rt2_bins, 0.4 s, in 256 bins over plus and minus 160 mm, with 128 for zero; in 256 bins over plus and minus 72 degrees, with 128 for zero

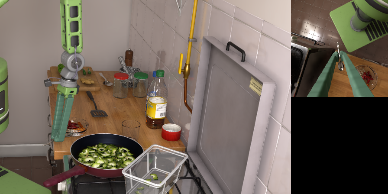R 368 188 55, -6 -17 -98, -95 32 1, 4. Camera 1466 -1045 906, -46 81 -37, 85 53 9

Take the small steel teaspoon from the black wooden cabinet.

0 130 126 125 128 128 128 255
